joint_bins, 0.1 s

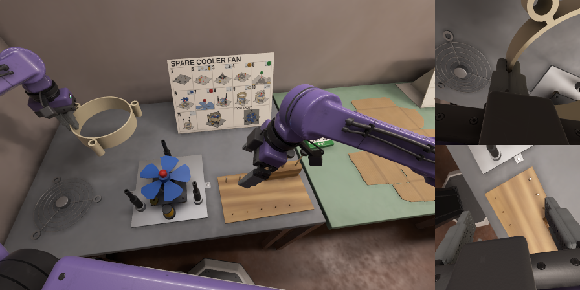R joints 86 44 105 125 -54 -95 22, 380 -30 254, 1 38 -93, 100 -4 0, 94. L joints 140 74 33 85 -48 -100 63, 484 535 199, 0 3 -100, 48 -88 -3, 5. Torso joints 772. Base. Head 8 54. Camera 123 10 678, 58 8 -81, 13 -99 0

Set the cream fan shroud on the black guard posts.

128 128 128 128 128 128 128 255 133 131 129 144 127 125 120 0 128 128 128 128 128 128
